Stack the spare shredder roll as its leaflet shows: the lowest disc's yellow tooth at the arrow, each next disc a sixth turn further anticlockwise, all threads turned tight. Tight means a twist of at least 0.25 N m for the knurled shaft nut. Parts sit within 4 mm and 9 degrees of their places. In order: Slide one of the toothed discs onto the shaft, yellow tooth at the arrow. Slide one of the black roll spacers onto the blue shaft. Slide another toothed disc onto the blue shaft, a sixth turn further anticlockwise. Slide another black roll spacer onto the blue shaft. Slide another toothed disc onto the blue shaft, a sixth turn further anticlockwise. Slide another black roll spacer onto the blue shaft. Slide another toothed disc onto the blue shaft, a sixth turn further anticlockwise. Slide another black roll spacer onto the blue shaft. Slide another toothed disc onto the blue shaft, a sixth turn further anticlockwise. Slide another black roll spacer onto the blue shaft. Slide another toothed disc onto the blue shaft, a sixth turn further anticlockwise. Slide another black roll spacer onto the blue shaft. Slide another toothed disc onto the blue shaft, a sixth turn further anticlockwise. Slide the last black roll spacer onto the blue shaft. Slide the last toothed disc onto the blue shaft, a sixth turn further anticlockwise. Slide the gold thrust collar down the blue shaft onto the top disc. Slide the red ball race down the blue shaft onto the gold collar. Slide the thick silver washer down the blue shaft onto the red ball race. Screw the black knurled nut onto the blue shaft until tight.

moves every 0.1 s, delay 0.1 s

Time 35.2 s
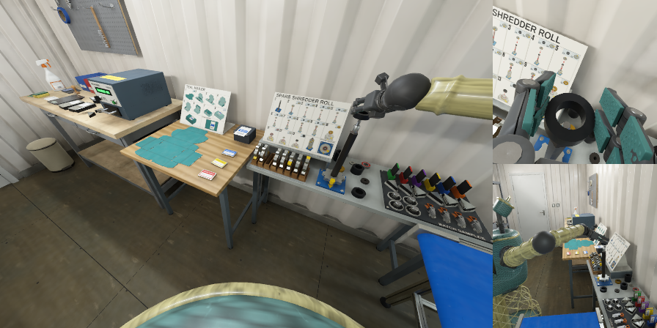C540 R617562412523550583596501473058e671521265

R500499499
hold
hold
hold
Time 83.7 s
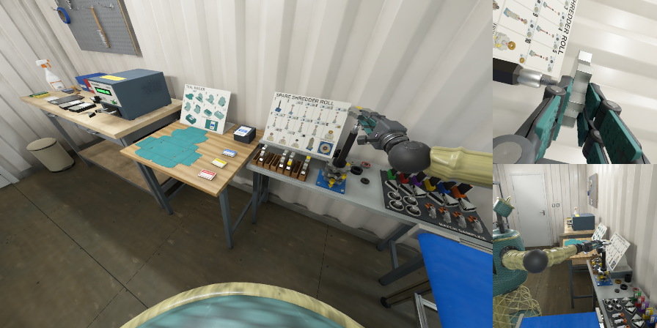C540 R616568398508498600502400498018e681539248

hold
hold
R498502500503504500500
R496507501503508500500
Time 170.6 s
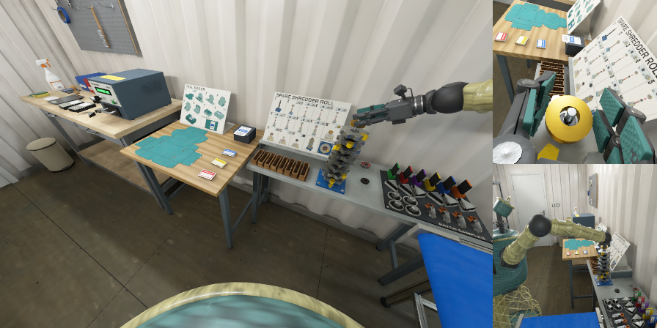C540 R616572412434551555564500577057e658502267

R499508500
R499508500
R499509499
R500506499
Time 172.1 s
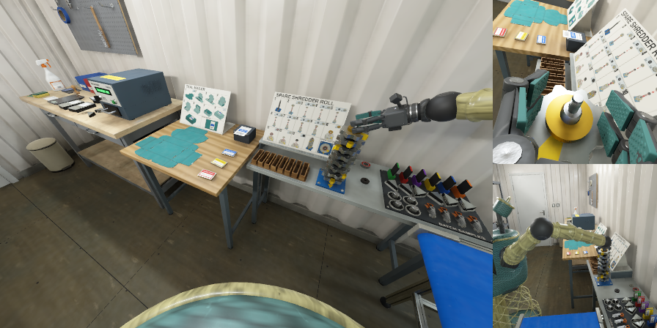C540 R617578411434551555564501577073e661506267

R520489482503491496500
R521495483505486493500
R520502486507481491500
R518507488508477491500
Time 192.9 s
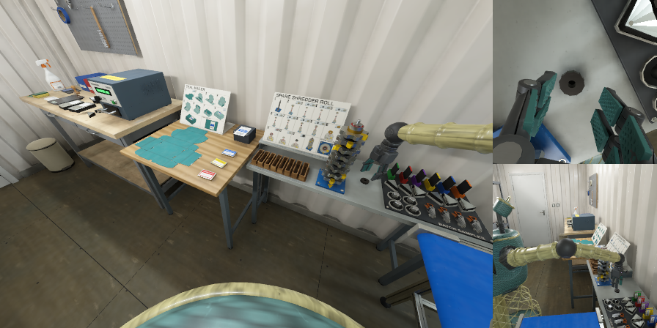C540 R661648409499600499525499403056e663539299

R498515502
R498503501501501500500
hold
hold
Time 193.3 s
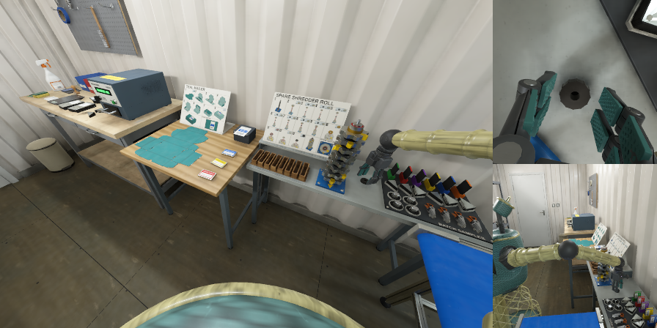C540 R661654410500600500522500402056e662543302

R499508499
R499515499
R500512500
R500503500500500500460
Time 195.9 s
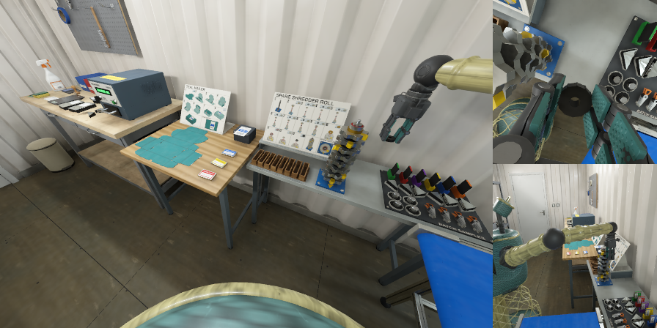C540 R646582400500600500595500468035e665521281

R459457514500487500500
R454463518500490500500
R453469521500492500500
R460481518500494500500e478489523
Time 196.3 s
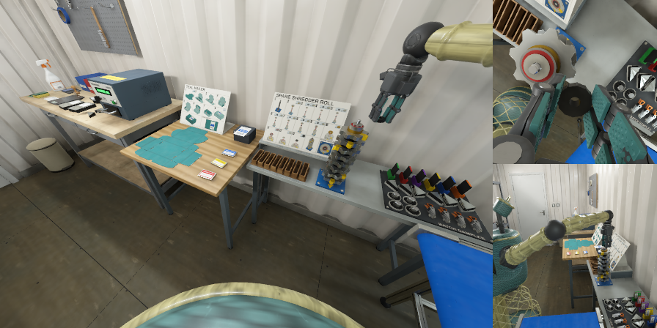C540 R628565406500600500599500486035e656512287

R470494513500495500500
R483509508500496500500
R491515504500496500500
R496511501
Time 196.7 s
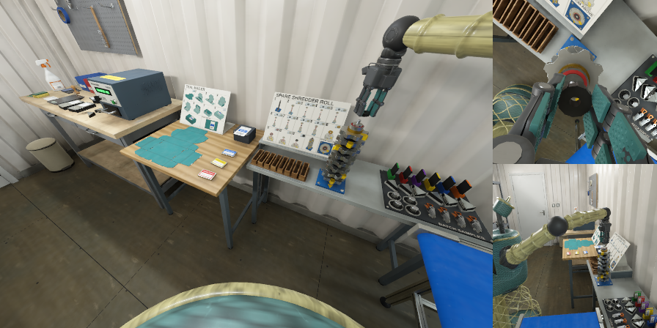C540 R617564411500600500600500493035e649509295

R499504500
hold
hold
hold
R499501499
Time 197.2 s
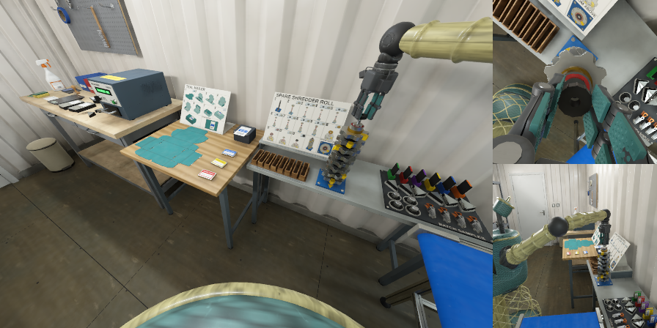C540 R617567411500600500600500495035e649510296

R499503499501500501500
R499505500
R499505500
R499505500
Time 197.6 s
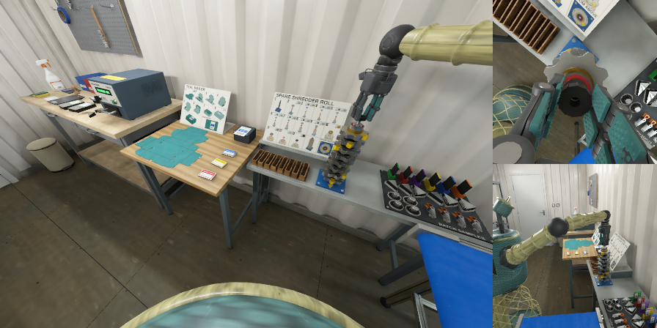C540 R617569411499600500600501495035e650511295

R499505500
R499504499
hold
hold
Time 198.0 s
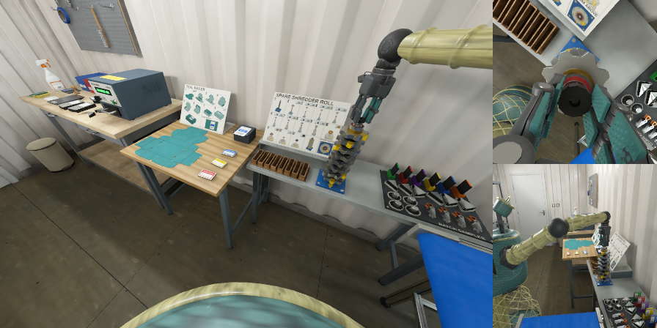C540 R617571411500600500600501495035e650511295

R499500500500522500500e498497499
R499500500500544500500
R499500500500553500500
R499500500500554500500e490485498
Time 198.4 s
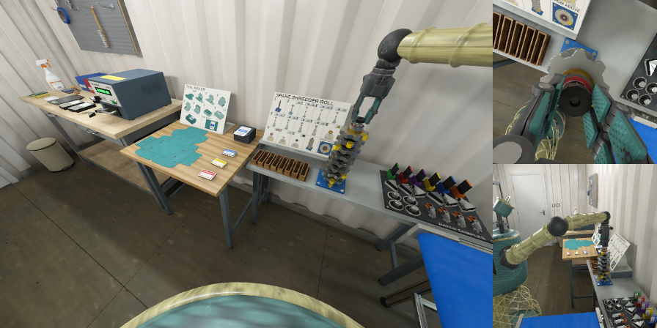C540 R617571412500600501589501455035e649509295

R499500500500554500500
R499500500500553500500
R499500500500553500500
R499500500500553500500e486485499
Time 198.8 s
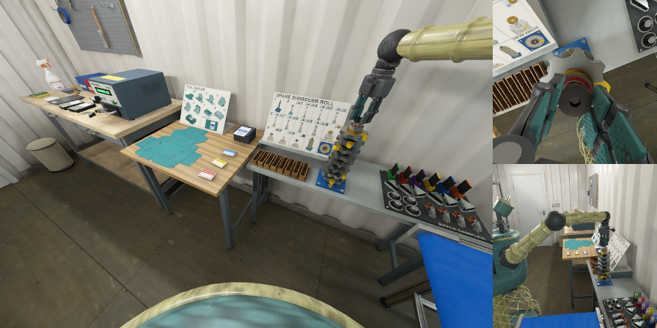C540 R617571412500600501530501405035e644502294

R499500500500554500500
R499500500500554501500
R499500500500553501500
R499500500499553500500e479482502
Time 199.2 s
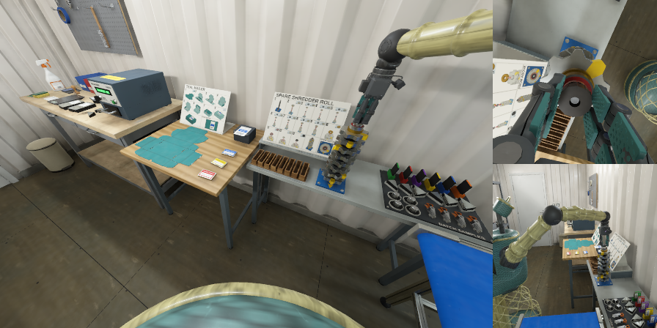C540 R617571412499600501452501412035e637495294

R499500500499553500500
R499500500499553500500
R499500500499553501500e474483503
R499500500499553501500
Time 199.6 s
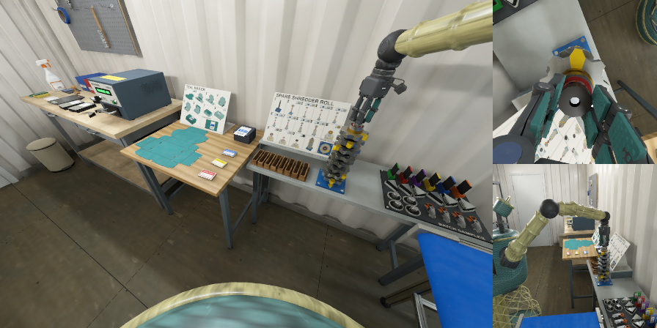C540 R617571412500600501404500473035e627486294

R499500500499554501500e471484504
R499500500500554500500
R499499500500553500500
R499499500500553500500e467488507
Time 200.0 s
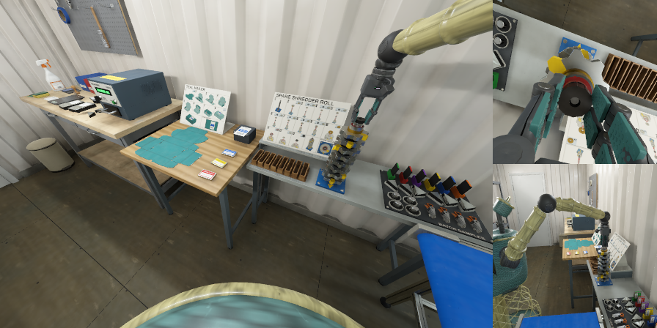C540 R617571411500600501414499550035e614479296

R499499500500553500500
R499499500500554500500
R499499500500553500500
R499499500499553500500e464494510
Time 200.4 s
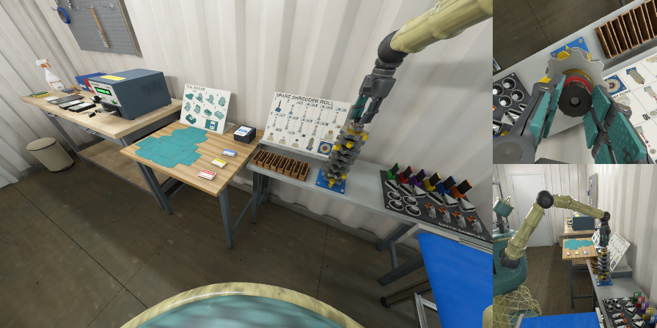C540 R617571411499600501476499597035e599474299

R499499500499553500500
R499499500499553500500
R499499500499553500500
R499499500499553500500
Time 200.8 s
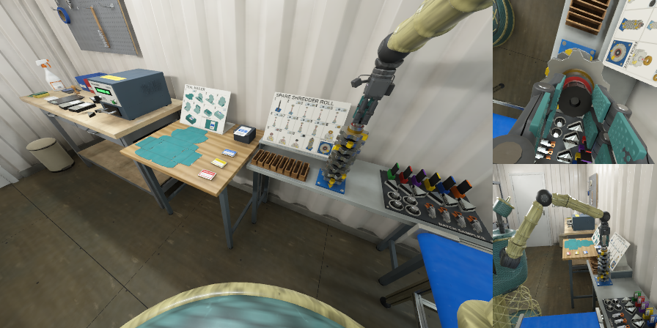C540 R617571411499600501552499585035e583472303

R499499500499553500500e464504514
R499499500499553500500
R499499500499553500500
R499499500499551500500
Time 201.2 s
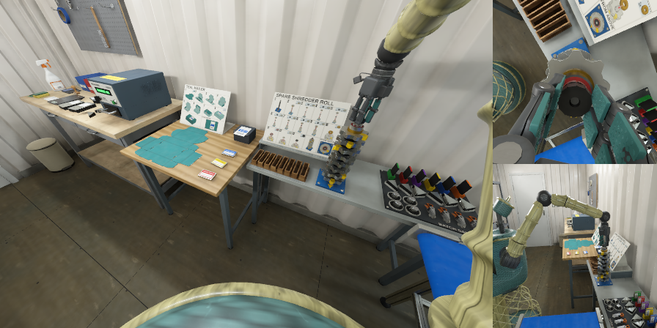C540 R617572411500600501598500521035e566474309

R499498500500540500500
R499499500500528500515
R499499499500516500500
R499499499500505500500
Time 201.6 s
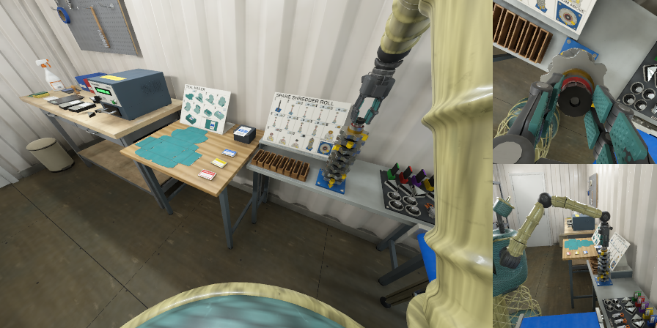C540 R617571412500600501595501469047e555478315

R500500499500481500500e515494493
R501501500500458500500
R501500499500448500500
R500499500500446500500
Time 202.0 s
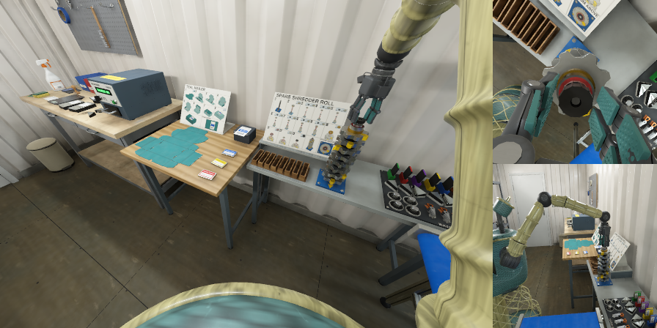C540 R617572411500600500600500505050e560476312

R499499500501445500500e538492484
R500500500501446500500
R501500499500447500500e540497485
R499500500500446500500
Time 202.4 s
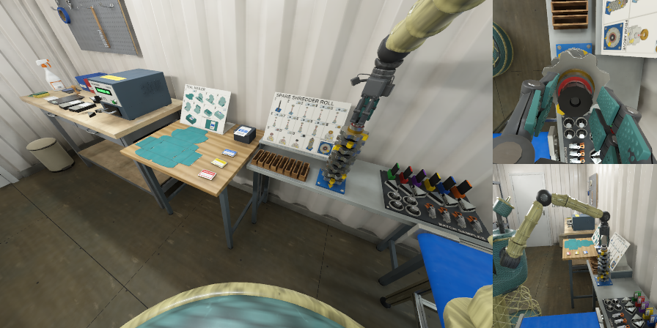C540 R617571411500600501565500576050e575473306

R499499500500446500500
R499500500500446500500
R500500500500446500500e541506488
R500500500501446500500
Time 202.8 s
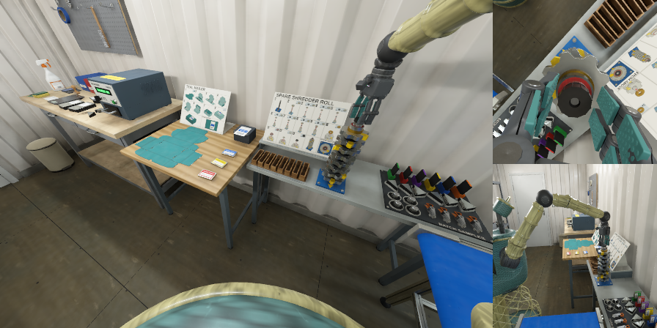C540 R617571411500600500489500599050e591473301

R500500500501447500500
R499500500500447500500
R499500500500446500500e538514493
R499500500500446500500
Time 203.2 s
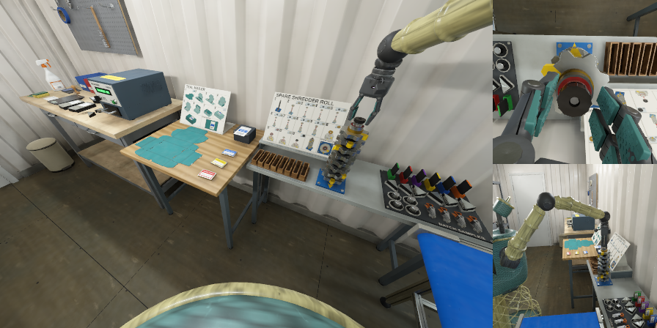C540 R617571412500600501420499560050e608477297

R501501499500446500500
R499500500500446500500e533518496
R498500500500446500500
R500500500500446500500
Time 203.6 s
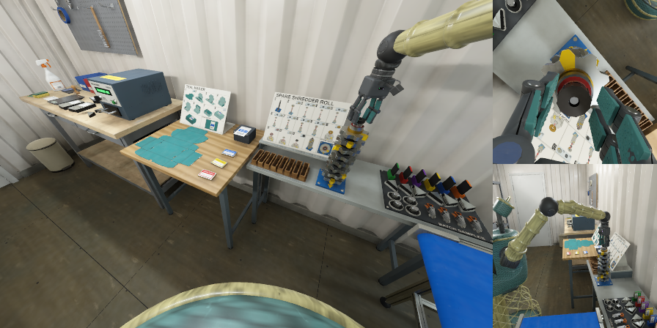C540 R617571411500600500401500484050e623484295

R500501500501447500500e527520498
R499500500501446500500
R499500499500446500500
R499500500500446500500e521520500
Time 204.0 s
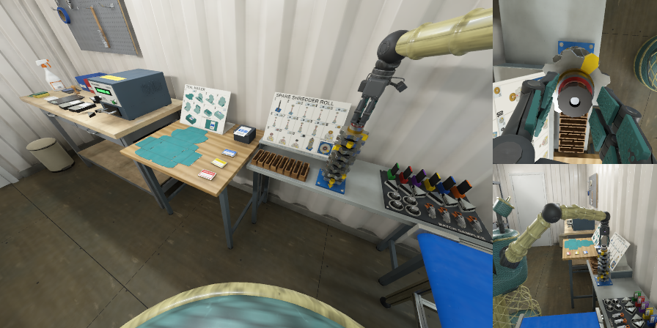C540 R617571411499600501444500417050e634492294

R499499500500446500500
R500500500500446500500
R500500500501446500500e517519501
R499500500501446500500
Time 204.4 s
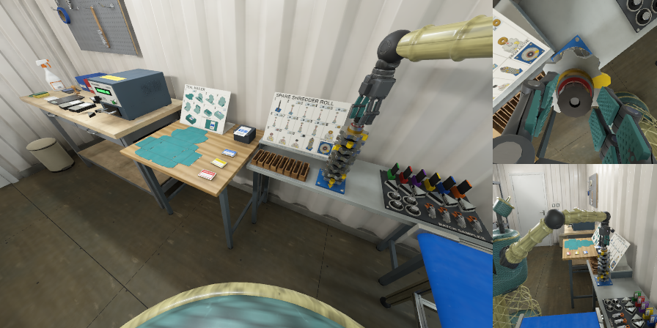C540 R617571412499600500521501402050e642500294

R499500499500446500500
R499500499500446499500e512517502
R499500500500446499500
R499500500500448500500
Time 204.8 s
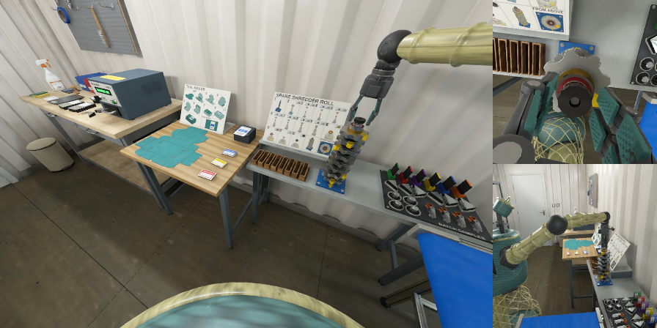C540 R617571411500600501586500448050e648507295

R499500500500459500500
R499499500500472500460e507510501
R499499500500484500460
R499500500500492500460
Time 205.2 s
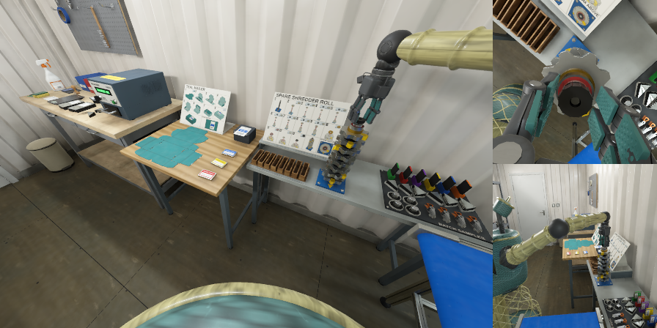C540 R617571411500600501600500500041e651512296

R499500500500497500490
R499500500500499500490
R499500500500500500490
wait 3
R499501500500522500500
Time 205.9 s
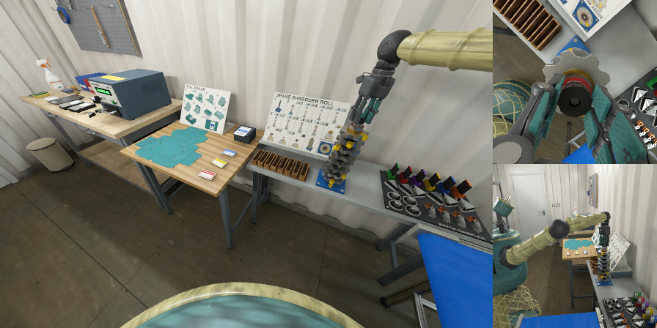C540 R617571411500600501600500505037e651513296

R499501500500544500500
R499501500500553500500e491487497
R499501500500554500500
R499500500500553501500
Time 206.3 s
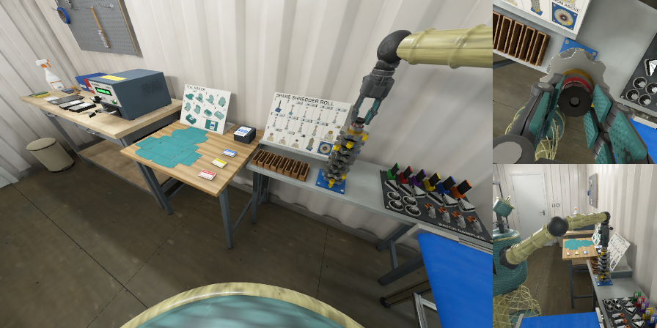C540 R617571412500600501589500455037e649509295

R499500500500553501500e489484498
R499500500500554500500
R499500500500554500500e487484499
R499500500500553500500
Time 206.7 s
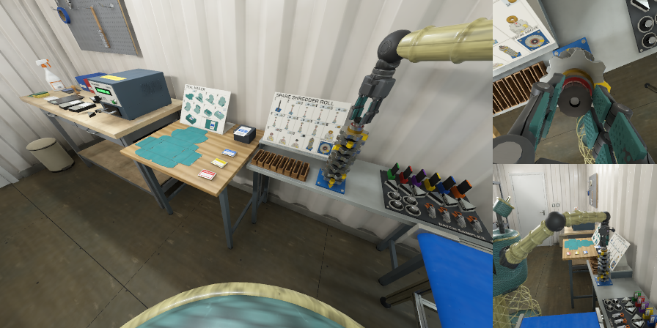C540 R617571412500600501530501404037e643502294

R499500500500553500500
R499500500500554500500
R499500500500554500500e481483500
R499500500499553500500
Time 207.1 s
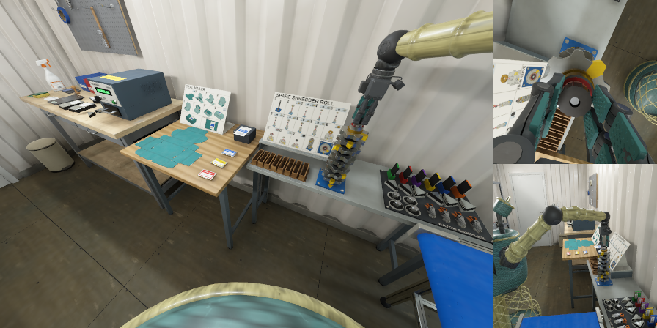C540 R617571412500600501452501412037e636494294

R499500500499553501500
R499500500500553501500
R499500500500553500500e475483503
R499500500499553500500
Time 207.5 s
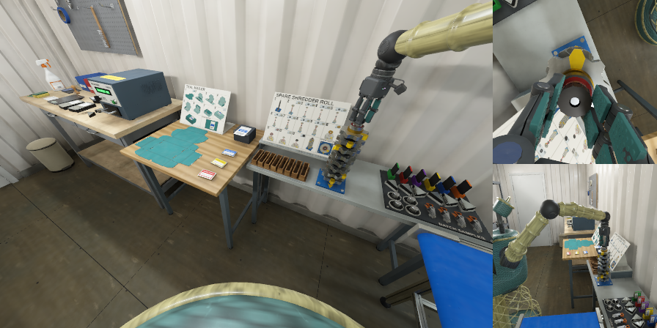C540 R617571411499600501404500473037e626486294

R499500500499553501500
R499500500499553500500
R499499500500553500500e467486506
R499499500500553500500
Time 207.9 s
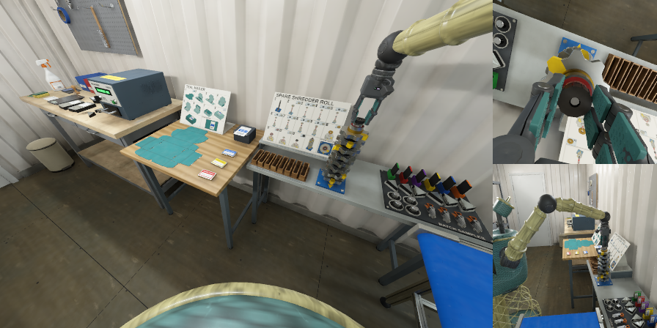C540 R617572411500600501413499550037e613479296

R499499500499553500500
R499499500499554500500e464490509
R499499500500554500500
R499499500500553500500
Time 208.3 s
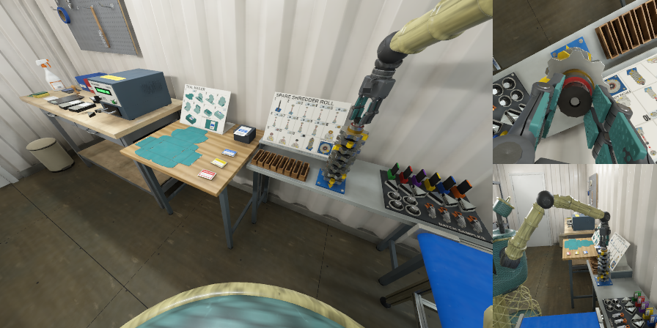C540 R617572411499600501476499597037e598474299

R499499500499553500500
R499499500499553500500
R499499500499553500500e463501513
R499499500499554500500
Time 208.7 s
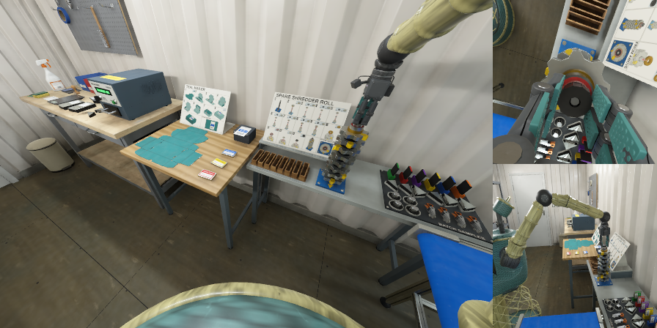C540 R617572411499600501552499585037e581472304

R499499500499553500500
R499499500499553500500
R499499500499551500500e468509514
R499499500500541500500
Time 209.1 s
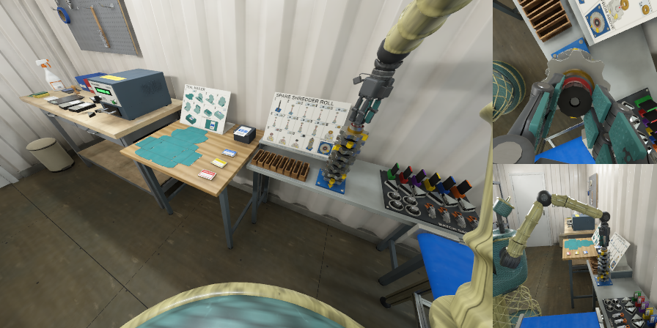C540 R617572411500600501598500522037e565475310

R499498500500528500513
R499498500500516500500
R499499499500504500500
R500501499500481500500
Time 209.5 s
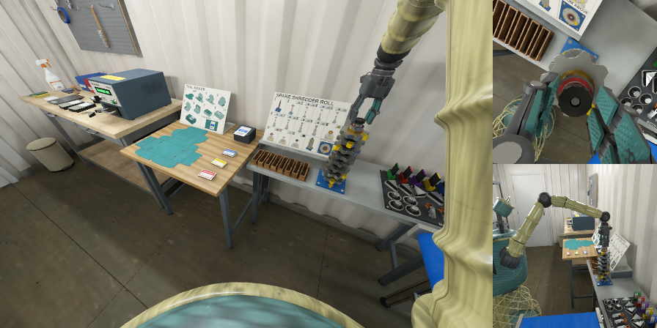C540 R617571412500600501597500476050e557477313

R501501499500459500500
R501500499500449500500
R500500499500447500500
R500499500500447499500e539493485
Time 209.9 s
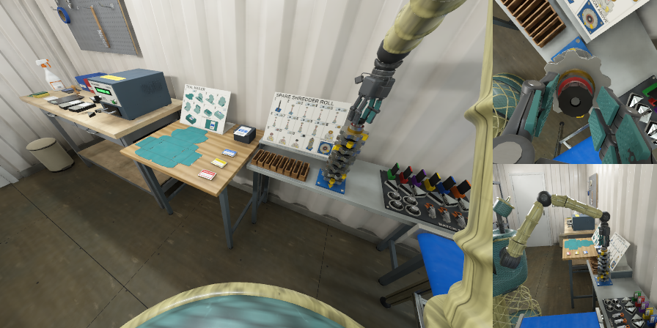C540 R617572411499600501597500525050e566474310

R500499500500446499500
R500500500500447500500
R499500500500447501500
R499500500500447500500
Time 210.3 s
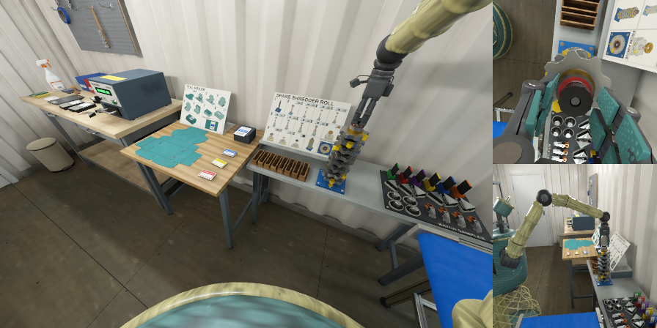C540 R617572411500600500550500587050e582473304

R500500500501447500500e541505488
R500500500500447500500
R500500500500447500500
R499500500500447500500e538511491
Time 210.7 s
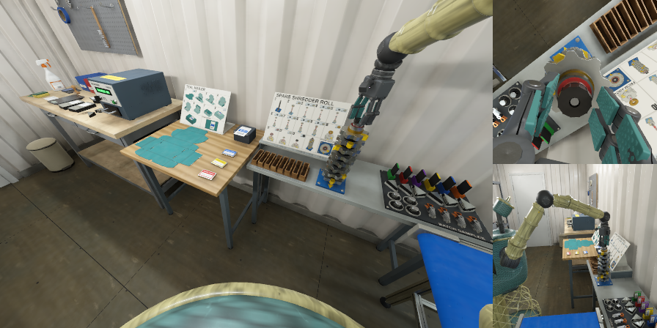C540 R617572411500600501472499596050e598474299

R499500500500448500500
R500500499500447500500
R500500500500447500500e535516494
R499500500500447500500
